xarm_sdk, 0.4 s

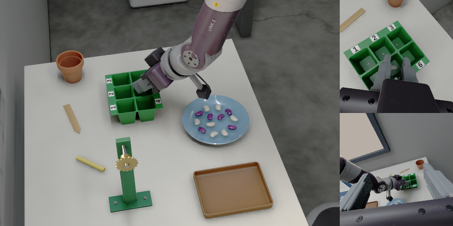R 449 13 411, 61 74 -29, 73 -67 -16, 94. L 594 229 67, 67 1 -74, 0 -100 -1, 21. Camera 17 929 926, 40 -56 -73, -82 -57 -2
right.set_servo_cartesian([448.6, 13.2, 411.5, -151.0, -70.5, 19.9])
right.set_gripper_position(850)
left.set_servo_cartesian([593.6, 228.5, 66.9, -179.5, -42.2, -0.1])
left.set_gripper_position(193)

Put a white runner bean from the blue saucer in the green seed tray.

right.set_servo_cartesian([448.3, 13.2, 411.6, -151.0, -70.5, 19.9])
left.set_servo_cartesian([592.0, 228.2, 73.7, -179.6, -42.3, -0.1])
